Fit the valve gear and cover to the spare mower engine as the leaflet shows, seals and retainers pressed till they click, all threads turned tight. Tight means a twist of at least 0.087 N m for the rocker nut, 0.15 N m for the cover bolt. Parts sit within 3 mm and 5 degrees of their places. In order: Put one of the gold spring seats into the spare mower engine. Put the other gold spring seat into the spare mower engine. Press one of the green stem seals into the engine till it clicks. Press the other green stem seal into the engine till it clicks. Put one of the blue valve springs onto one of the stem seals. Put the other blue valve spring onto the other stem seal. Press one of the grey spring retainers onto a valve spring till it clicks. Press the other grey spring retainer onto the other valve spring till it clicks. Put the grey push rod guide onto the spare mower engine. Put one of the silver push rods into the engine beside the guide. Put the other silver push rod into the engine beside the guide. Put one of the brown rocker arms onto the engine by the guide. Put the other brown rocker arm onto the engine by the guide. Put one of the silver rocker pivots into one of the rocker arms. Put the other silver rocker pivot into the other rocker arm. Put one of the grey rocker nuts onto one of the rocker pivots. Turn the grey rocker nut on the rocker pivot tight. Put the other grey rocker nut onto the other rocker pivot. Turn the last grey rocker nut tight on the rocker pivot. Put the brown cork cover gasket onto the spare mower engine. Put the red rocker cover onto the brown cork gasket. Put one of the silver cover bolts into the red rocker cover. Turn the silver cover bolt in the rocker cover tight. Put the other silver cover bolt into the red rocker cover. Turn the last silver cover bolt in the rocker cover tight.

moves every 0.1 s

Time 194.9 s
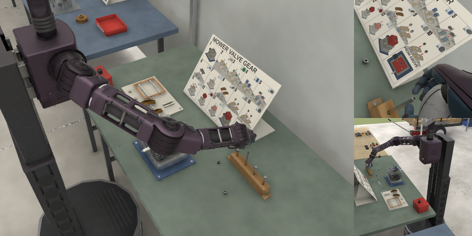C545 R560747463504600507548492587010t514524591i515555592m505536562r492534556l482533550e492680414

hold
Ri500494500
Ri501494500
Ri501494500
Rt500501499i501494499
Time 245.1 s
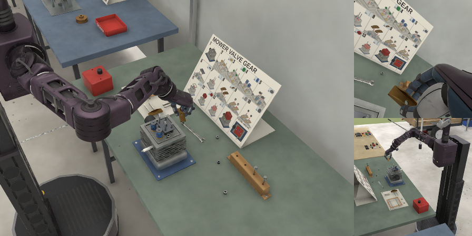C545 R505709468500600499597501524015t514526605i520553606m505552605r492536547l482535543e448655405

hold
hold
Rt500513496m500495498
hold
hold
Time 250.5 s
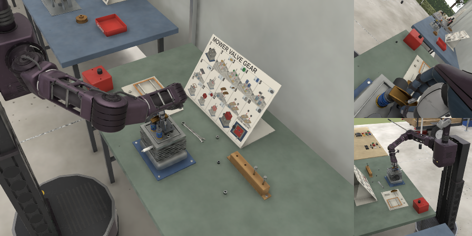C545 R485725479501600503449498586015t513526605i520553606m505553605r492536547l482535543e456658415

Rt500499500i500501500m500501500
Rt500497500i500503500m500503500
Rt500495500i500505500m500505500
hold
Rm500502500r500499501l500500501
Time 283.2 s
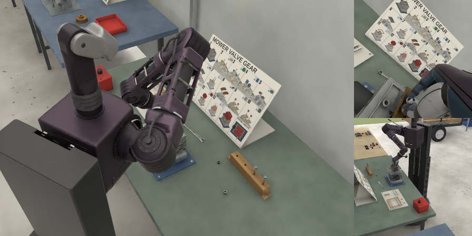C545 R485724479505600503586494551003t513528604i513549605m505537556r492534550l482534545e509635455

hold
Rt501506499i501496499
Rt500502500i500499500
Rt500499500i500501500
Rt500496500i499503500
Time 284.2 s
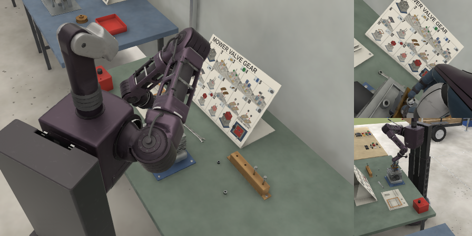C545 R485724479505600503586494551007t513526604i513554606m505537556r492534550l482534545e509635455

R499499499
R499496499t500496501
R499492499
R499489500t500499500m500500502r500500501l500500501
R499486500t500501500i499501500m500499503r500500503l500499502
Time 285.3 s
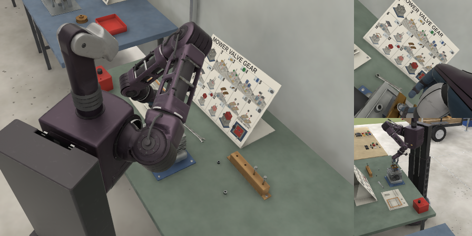C545 R485718479505600503586494551009t513524605i512555606m506536561r492534555l482532549e510630452

R502496500t500497500i500503500m500501501r500499501
R509490501500499500500m500501501l500501501
R522488501500497500500e516483486
R539491500500495500500e524479479
R550497496500494500500e534484474
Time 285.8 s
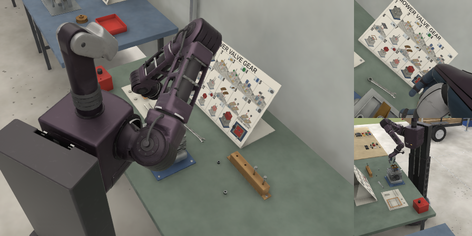C545 R496714480505600503583494555014t513521605i513558606m506537562r492533556l482533550e515624447

R556502492500493501500e548497469
R557508487500492501500e554506466
R557513481499492501500e554511462
R552517475499492500500e556522457
R547520470499492500500e560534447
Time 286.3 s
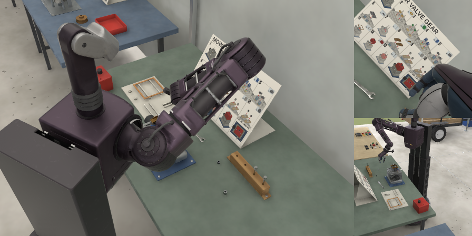C545 R521719473503600502576496565014t513521605i513558606m506537562r492533556l482533550e541627430

R543523465500493500500e558543438
R539525461500493501500e549548429
R533527457500495501500e539550424
R528529455e527549424
R523530454499500500500e515546428
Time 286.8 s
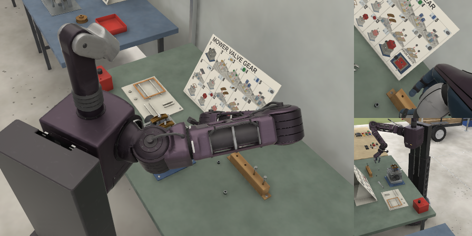C545 R541733451501600502569498572014t513521605i513558606m506537562r492533556l482533550e563650397

R519532453499500500500e506544429
R514535452e497538433
R510537454500500501500e492530443
R506537460e491522458
R504535469e492518474
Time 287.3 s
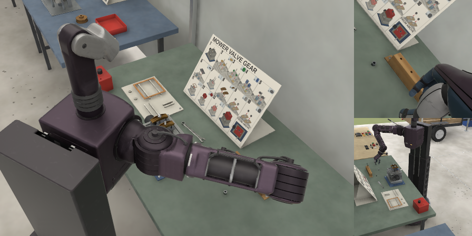C545 R547750430500600501569499572014t513521605i513558606m506537562r492533556l482533550e563667368

R501530480499500500500e495515488
R500524489e497513498
R499517496e499509502
hold
R499502500
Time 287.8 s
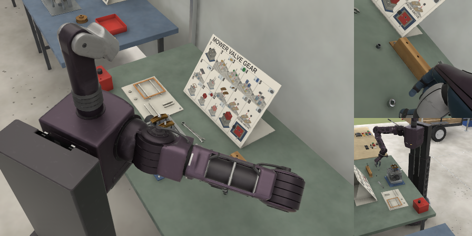C545 R547759425500600500569500572014t513521605i513558606m506537562r492533556l482533550e561672365

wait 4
R499499502
hold
hold
hold
R496506503
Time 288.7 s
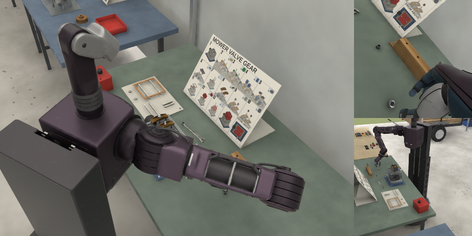C545 R547759426500600500569500572014t513521605i513558606m506537562r492533556l482533550e561672366

R493512506e501511511
R493517507e500515513
R495517505
R497515502500501500500
R498511501
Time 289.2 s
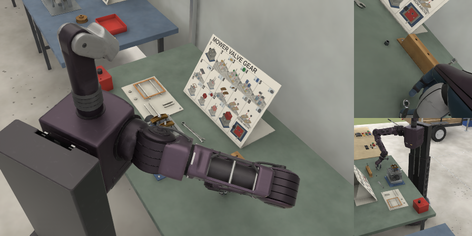C545 R545767428500600500570500572014t513521605i513558606m506537562r492533556l482533550e561678371

R499508501
R499506500
R499504500
R499504499
hold
Ri500500499
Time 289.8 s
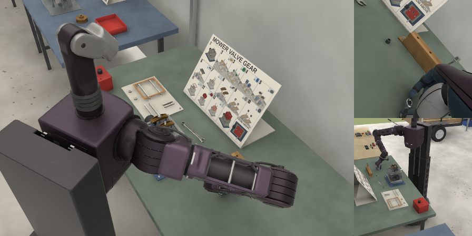C545 R545768428500600501570499572014t513521605i512558606m506537562r492533556l482533550e561679372

hold
R499504500
hold
R500503500
R500501500
R499500499t500504500i500497500
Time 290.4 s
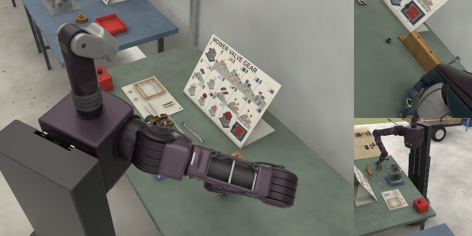C545 R545768428500600500570500572013t513522604i513557605m506537562r492533556l482533550e561679372

hold
R499500500t500505500i500497501
Rt500504500i500497501
Rt500504500i500496500
Rt500504500i501494500
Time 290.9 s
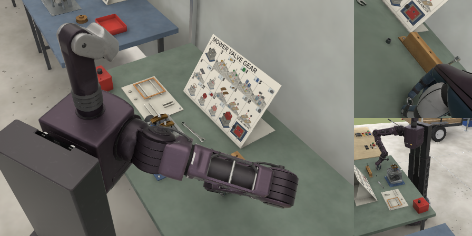C545 R545768428500600500570500572005t513528604i513553606m506537562r492533556l482533550e561679372

Rt500504500i501494500
hold
Rt500504499i501495498r500500499
Rt500506498i501493497m500500498r500500498l501500498
R499500500t501508497i501492497m500500497r500500497
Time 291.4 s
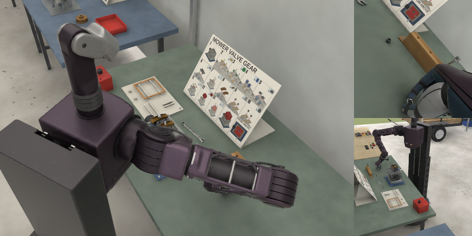C545 R545768428500600500570500572002t513529605i513550605m506537561r492533554l482533549e561679372

R499497500t501508498i501492498
R500495500t501507498m500500497r500500498l500500498
R499492500t501506499i501493499r500501498
R499490500
R499488501l500501499
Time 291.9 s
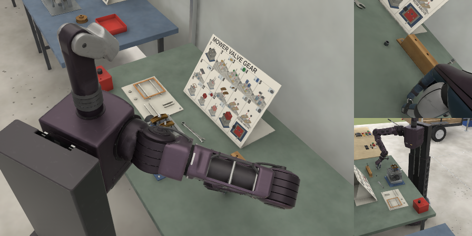C545 R545766427500600500570500571002t513529605i513550606m506537558r492534551l482533547e561678371

R499489501
hold
hold
hold
R500493506
R499485512
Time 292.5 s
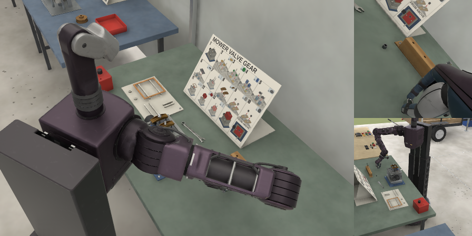C545 R545763428500600500570500571002t513529605i513550606m506537557r492534551l482534546e561676369

R498475521
R496469528
R492462533e505489519
R489459534
R486457532500501500500
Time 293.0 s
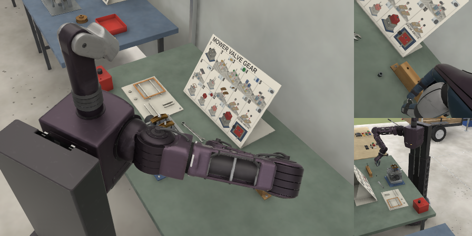C545 R542747441500600500570500572002t513529605i513550606m506537557r492534551l482534546e563672376

R483457530500502500500e503489530
R483465523500506500500e503479538
R485474517500509500500e501461549
R488480512500512500500
R485474514499517500500e482430568
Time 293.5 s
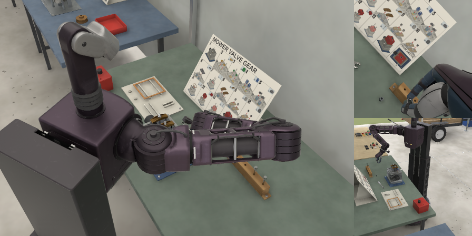C545 R536732451500600501576500565002t513529605i513550606m506537557r492534551l482534546e564659396

R478466516499523500500e465419578
R474458516499528498500e451419573
R468458515499530499500t500507498e447436556
R465461511499529500500t500508497i501492497m500500499r500501499e447448541
R465467508500527501500e448457530
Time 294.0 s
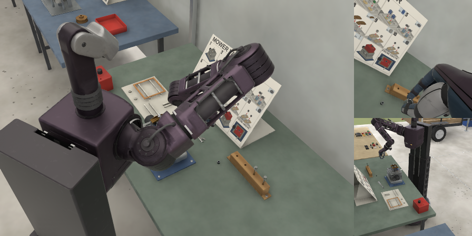C545 R523713459501600500597499524002t513529605i513550606m506537557r492535551l482534546e543625426

R467477504500520501500t501508498l500500499e454467522
R470485502500514500500m500500499e460475518
R479493500499507500500e474487511
Rt501507498i501494498r500500499e488494505
R497500500499501501500
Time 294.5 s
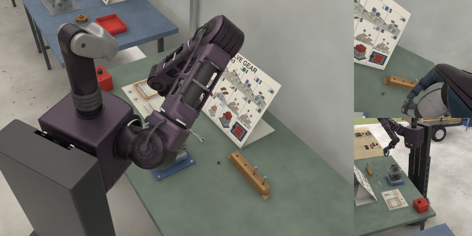C545 R512706459501600500600499502002t513529605i513550606m506537556r492535550l482534545e526614433

Rm500500501r499500500l500500501
Rt501506498r500500501
R498501500
R498506500e500507499
R499514500e500515499
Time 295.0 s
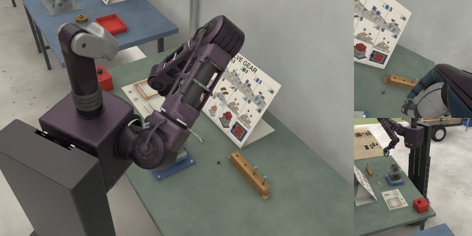C545 R512707460500600500600500502002t513529605i513550606m506537557r492535551l482534546e527615434

R499523500e500523500
R499528500e500527502
R499530500e500529503
R499527500e500526502
R499523500e500523500
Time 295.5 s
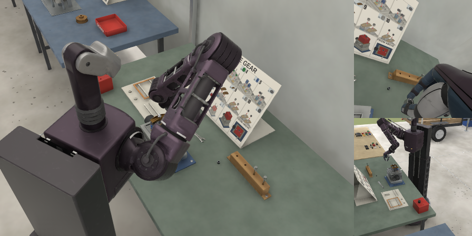C545 R512720460500600500600500502002t513529605i513550606m506537557r492535551l482534546e527628434

R498520500e500522499
R498515500e500518495
R499508500
hold
hold
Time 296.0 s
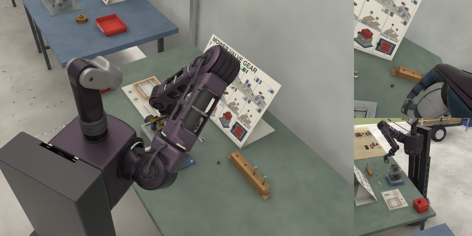C545 R512726460500600500600500502002t513529605i513550606m506537557r492535551l482534546e527635433

hold
hold
R492493503500495500500e489490499
R484485506501490499500e479481497
R474477511501483498500e475477495
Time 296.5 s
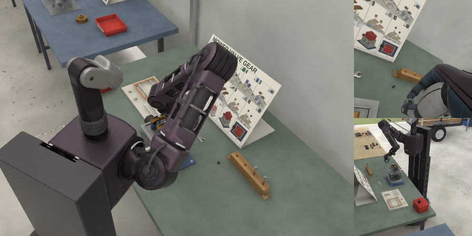C545 R510724461500600500600500508002t513529605i513550606m506537557r492535551l482534546e523631433

R468475514501479498500e478482495
R464477517500476498500e480486497
R464482517501477498500e481490501
R469492515501480498500e483496506
R476502511501485499500e486501509
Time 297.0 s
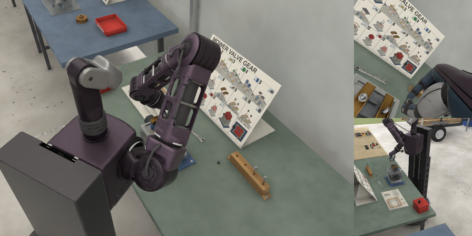C545 R494714468504600502590496543002t513529605i513550606m506537557r492535551l482534546e513625432

R486510506501490499500
R493512503
R498508501500498500500
hold
hold
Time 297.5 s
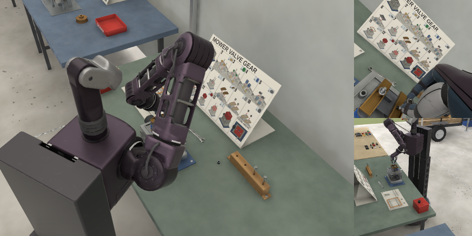C545 R490718470504600503586495551002t513529605i513550606m506537557r492535551l482534546e510627436

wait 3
R499500499
hold
hold
R499500500
hold
hold
R499501501501500499500
R499502501
R499503501
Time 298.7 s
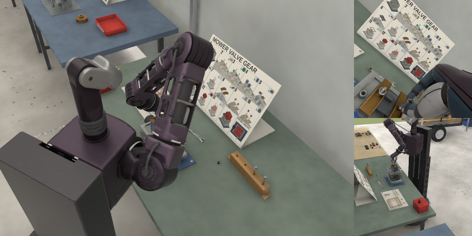C545 R490718470505600504586494551002t513529605i513550606m506537557r492535551l482534546e509627436

R499504501
R500504500
R500504500
hold
hold
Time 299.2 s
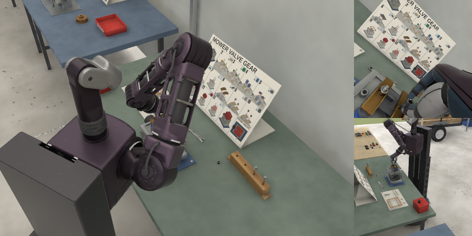C545 R490720470505600504586494551002t513528605i513549606m506537557r492535551l482534546e509628438

hold
R499501500
R499502500
R499505500
R499507500
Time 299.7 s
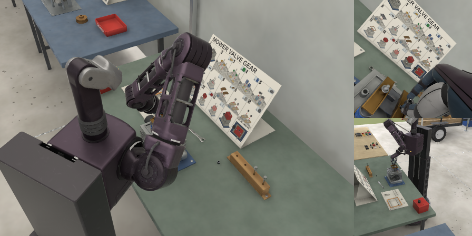C545 R490721470505600504586494551002t513528605i513549606m506537557r492535551l482534546e509629438

R499508500499500500500
R500506500e504508506
R500504500e505507504
R499503500e503505503
hold
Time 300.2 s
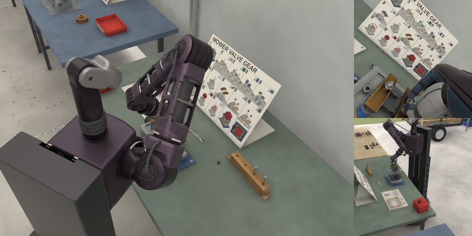C545 R490724470505600503586494551003t513528605i513549605m506537557r492535551l482534546e510632441

hold
hold
Rt500505499i500496499
Rt500502500i500499500
Rt500499500i500501500
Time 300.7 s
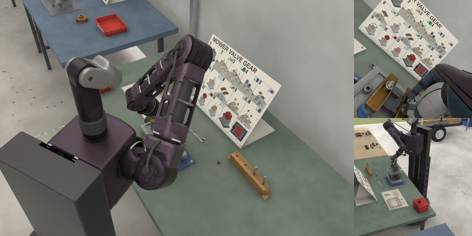C545 R490724470505600503586494551003t513528605i513550606m506537557r492535551l482534546e510632441

R500500500t500497500i500503500
Rt500495500i500504500
hold
hold
Rt500497500
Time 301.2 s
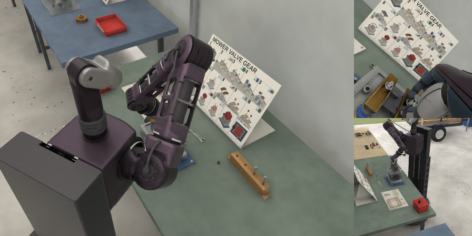C545 R490724470505600503586494551009t513525605i513554606m506537557r492535551l482534546e510632441

hold
Rt500497500
hold
R499498500
R499495499
R499492499t501500500e498492494
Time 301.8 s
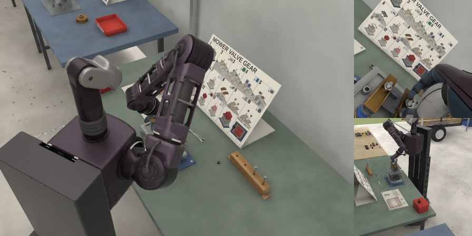C545 R490723470505600503586494551012t513522605i513554606m506537557r492535551l482534546e510631440

R499489500t500502500m500500502r500499502l500499502e494488491
R499486500m500499503r500498503l501499502e491484488
R499484500r500499504l501499502e494485487
R499489500m500500503r500500502l501499502
R499495500r500500502
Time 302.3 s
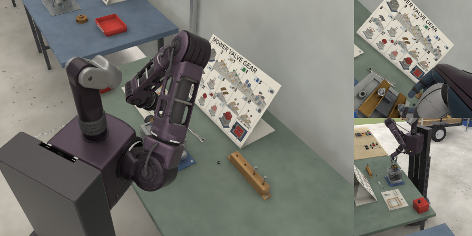C545 R490717470505600503586494551010t513524605i513555606m506536561r492534554l483532549e508625435

R499499500l500500501
Rm499500501
Rl500501501
Rt500499500i500502500
Rt499492501i499510501
Rt499480502i499522501
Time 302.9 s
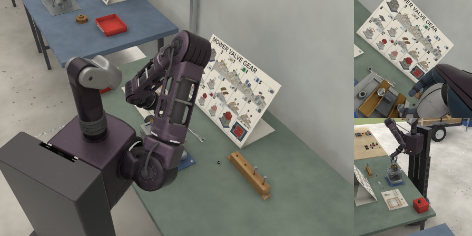C545 R490717470505600503586494551017t512519605i513560607m505536562r492534555l482533550e508625435

Rt500471499i500529498
Rt500474497i500524497
hold
hold
hold
hold
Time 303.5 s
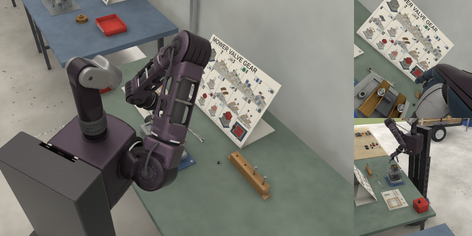C545 R490717470505600503586494551061t512490603i512588604m505536562r492534555l482533550e508625435

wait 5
R506496499500498500500t500506501i500495501
R514493499500495500500t501511499i500487496
R524491498500489500500t500514493i500485490
R530492496500482500500t500513488i500487487
R537493495500475500500t500510488i501491491
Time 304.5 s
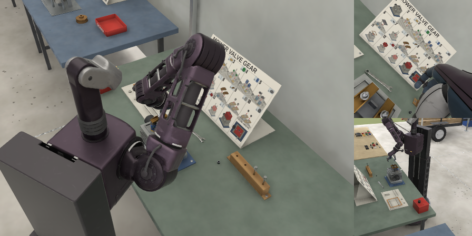C545 R498714469504600503578495563037t513505598i512571596m505536562r492534555l482533550e518624428

R541495495499471500500t501511492i501490496e569517449
R544500495499469500500t501511497i501490499e579537442
R545505495499469501500t501510499i501495500e578553435
R545510495499469500500t501508500i501495500e565561434
R543515495499468500500t499498499i500498499e548562437
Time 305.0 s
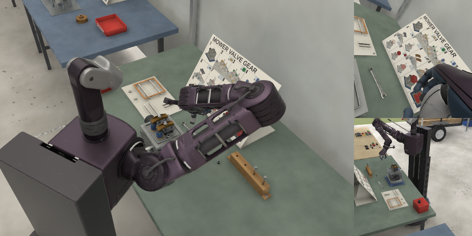C545 R520715467501600503537497593016t514520591i514560592m505536562r492534555l482533550e553642400

R540522496499468499500t499497499i500497498m500500498r500500498l500500498e533559447
R536527496499468500500t500499500i500498500m501500500r499500500l500499500e520552460
R531533497499468499500t501502500m500500501e513546473
R527536498499468499500t501504500r500500501l500500501e509540484
R522541498500468499500t500501500i500499500e506537495
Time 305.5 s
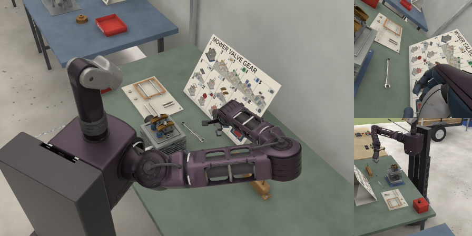C545 R537729465500600501484499599014t514520590i514557592m505536562r491533555l482532550e563666382

R517542499500468499500t500503499i500496499m500500498r500501498l500501498e504533504
R513543499500468499500t500501500i500499500m500501500r500501500l500500499e503530512
R509541500500470499500t500503499i500497499m500500498r500500499l500500499
R504537500500475499500t500501501i500502501m500500501r500500501l500500501
R501533500500481499500
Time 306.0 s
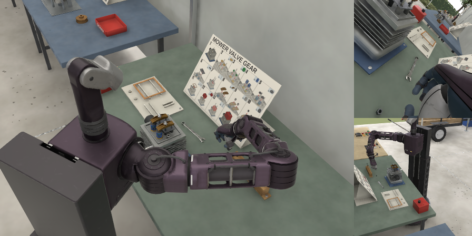C545 R544747465500600500442499582011t514523590i515554591m505536561r492534554l482533549e565680387

R500528500500486499500r500500501
R500524500500491499500
R500515499500495500500
hold
hold
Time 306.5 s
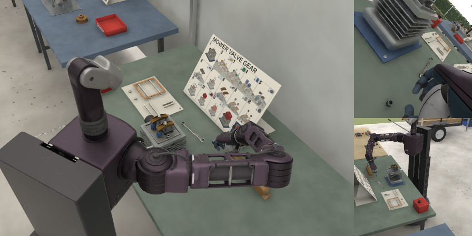C545 R544759465500600500428500570011t514523591i515557592m505536562r492534555l482533550e564686392

hold
hold
R499500500
R497504499500498499500
R493512496500493499500
R491520494500490500500
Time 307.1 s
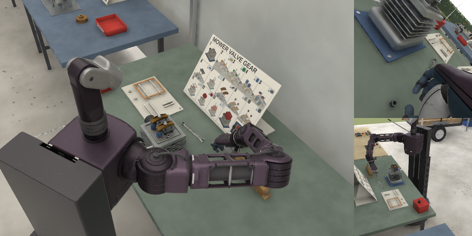C545 R543762464501600500425500566011t514523591i515557592m505536562r492534555l482533550e564687392

R493523495500489500500
R496521498500489500500
R497517499500488500500
R498513500500488500500e497507512
R499509500500489500500
